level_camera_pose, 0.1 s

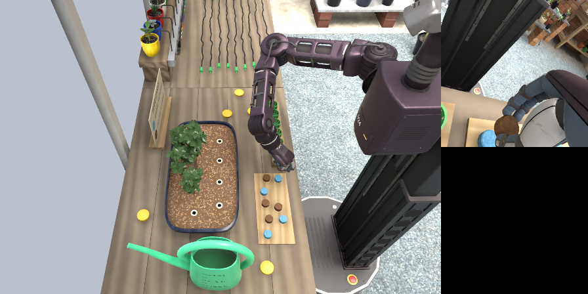R 211 972 641, 0 100 0, 87 0 -50, 21, tips 12 21 104, 20 53 106, 5 56 105, -9 35 49, -18 35 44. Base. Camera 1060, 0 80 60, 100 1 0
R553743410500600500587500450021t500500500i500500500m500500500r500500500l500500500 B500500500

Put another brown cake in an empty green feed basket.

R554739421500600501587500450006t501509499i499495499m500497499
